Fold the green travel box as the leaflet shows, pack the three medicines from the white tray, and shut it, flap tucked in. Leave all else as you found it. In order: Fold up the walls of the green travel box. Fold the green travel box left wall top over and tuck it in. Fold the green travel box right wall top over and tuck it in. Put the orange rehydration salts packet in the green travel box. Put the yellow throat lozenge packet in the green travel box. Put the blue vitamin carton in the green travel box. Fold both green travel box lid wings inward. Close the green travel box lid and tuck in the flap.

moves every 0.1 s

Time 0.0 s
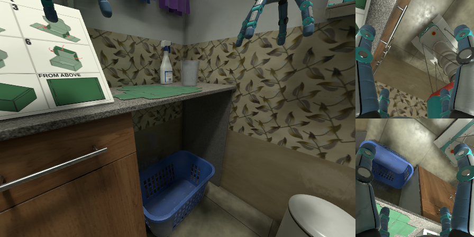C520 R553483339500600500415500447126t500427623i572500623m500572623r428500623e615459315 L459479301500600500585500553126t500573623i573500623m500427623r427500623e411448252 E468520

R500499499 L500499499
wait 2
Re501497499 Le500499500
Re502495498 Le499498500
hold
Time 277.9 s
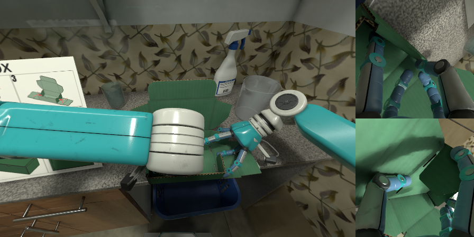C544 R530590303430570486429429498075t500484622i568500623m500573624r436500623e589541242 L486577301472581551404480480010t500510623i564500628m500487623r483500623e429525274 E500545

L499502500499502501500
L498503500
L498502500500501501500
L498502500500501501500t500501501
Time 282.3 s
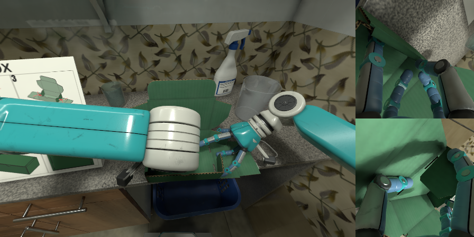C544 R530591303430570486429429498072t500487620i564500625m500573624r437500623e589541243 L485578302473581551404477486010t500510623i565500628m500487623r483500623e428524275 E500545

L500502500
L500503500500500500500
hold
hold
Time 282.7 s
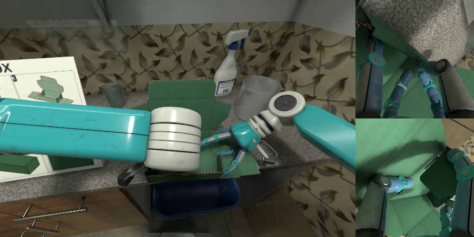C544 R530591303430570486429429498072t500487620i564500625m500573624r437500623e589541243 L485578302472581552404477485010t500511623i565500628m500487623r483500623e428524275 E500545

L500504500t500498501
L500505500
L500507501
L500509501
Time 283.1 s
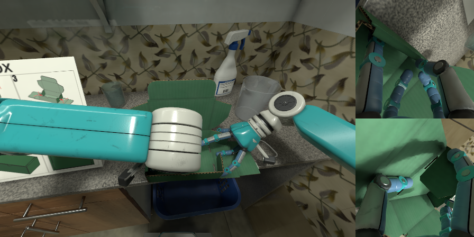C544 R530591304430570486429429498072t500487621i564500625m500573624r437500623e589541243 L486578302472581552404476485010t500510624i565500628m500487623r483500623e429524275 E500545

L500510502499501500500t500500499
L499511502t500499498
L499511502t500498497
Lt500497497
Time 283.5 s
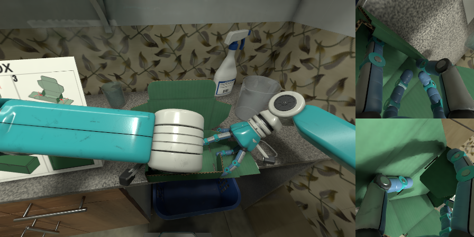C544 R530591304430570486429429498072t500487621i564500625m500573624r436500623e588541243 L486578303471580552404475486011t500512622i565500627m500487623r483500623e429524275 E500545

Lt500495498
Lt500493500
hold
L499507500
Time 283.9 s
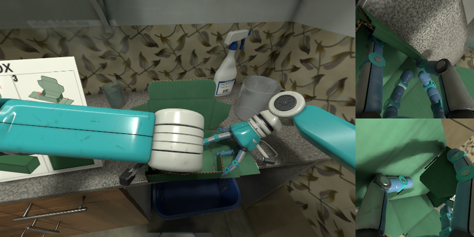C544 R530591304430570486429429498072t500487621i564500625m500573624r436500623e589541243 L486578303471580552404475485011t500511623i565500627m500487623r483500623e429524276 E500545

L499507500
L499505500
L499504500
L499502500
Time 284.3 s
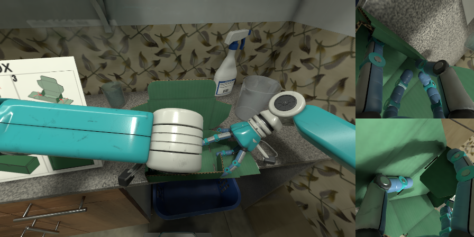C544 R530591303430570486429429498072t500487621i564500625m500573624r436500623e589541243 L485578302472581552404476486010t500510624i565500628m500487623r483500623e429524275 E500545

L500501499
Lt500500499
Lt500501498
hold
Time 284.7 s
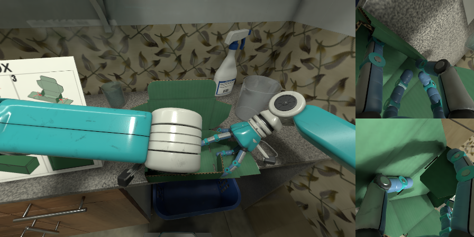C544 R530591303430570486429429498072t500487621i564500625m500573624r436500623e589541243 L485578302472581552404476486011t500511623i565500628m500487623r483500623e428524275 E500545

L500501499499501500500t500500498
hold
Lt500497500
hold
L500500500
L500502501t500498501
Lt500497501
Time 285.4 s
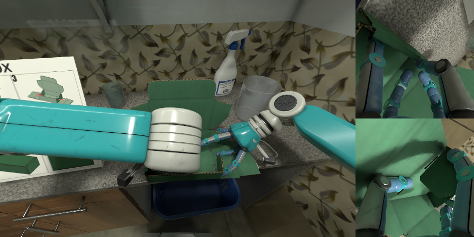C544 R530591303430570486429429498072t500487621i564500625m500573624r436500623e589541243 L485578302472581551404476486011t500511623i564500628m500487623r483500623e428524275 E500545

L500504501
L500505502t500496500
Lt500496498
L499506503t500496497
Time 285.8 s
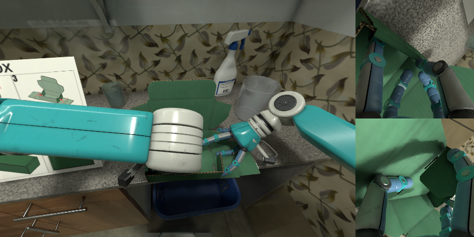C544 R530591304430570486429429498072t500487621i564500625m500573624r436500623e589541243 L486578302472581552404475486010t500510625i565500628m500487623r483500623e429524275 E500545

hold
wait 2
L499504501
L499503501
L500501501500500499500
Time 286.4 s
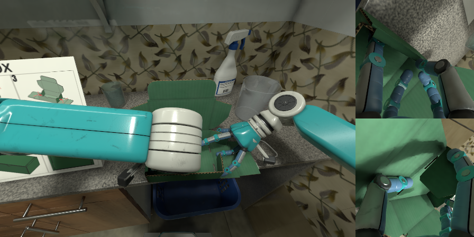C544 R530591303430570486429429498072t500487621i564500625m500573624r436500623e589541243 L485578302472581551404476486010t500510623i565500628m500487623r483500623e428524275 E500545

L500500500t500499500
hold
hold
Lt500498499
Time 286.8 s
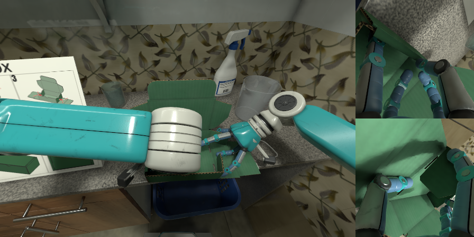C544 R530591303430570486429429498072t500487621i564500625m500573624r436500623e589541243 L485578302472581551404476486011t500511624i565500628m500487623r483500623e428524275 E500545

Lt500497499
L500502501t500496498
L500503501
L500505501t500499500
L500506502
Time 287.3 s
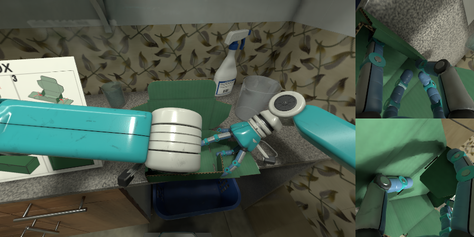C544 R530591303430570486429429498072t500487621i564500625m500573624r436500623e589541243 L485578302472581552404476486010t500510623i565500628m500487623r483500623e428524275 E500545

L500507502499501500500t500499500
L500509502
L500510503t500497499
L499511503t500496499
